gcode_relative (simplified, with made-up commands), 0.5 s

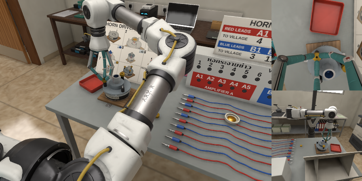R 601 25 932, 0 0 -100, 72 -69 0, 13, tips 0 -13 199, 12 6 199, -11 7 200. Base. Camera 0 -333 1385, 75 25 -61, 32 -95 0

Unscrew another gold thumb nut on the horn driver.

G91 G1 X0.2 Y0.0 Z5.4 A0.1 B-0.1 C-11.6 S37.0
M100 (thumb) 0.0 -10.6 0.0
M100 (index) 14.1 8.1 -0.5
M100 (middle) -13.1 6.8 0.0
